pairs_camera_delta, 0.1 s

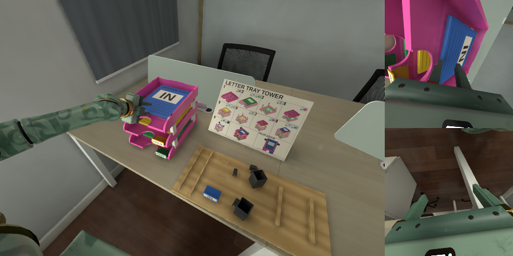R 345 550 409, 14 39 91, -94 -22 24, 110. L -200 -86 692, 34 -11 94, 24 -95 -20, 30. Base. Head 20 44. Camera 1405, 0 -72 -69

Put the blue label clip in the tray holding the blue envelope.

R: position x=+0 y=+0 z=+0 | L: position x=+3 y=-2 z=-35 rotation rx=-2.0 ry=-0.3 rz=+0.4 | base forward=+0 left=+0 turn_left=+0.0 | head pan=-0.1 tilt=+0.1
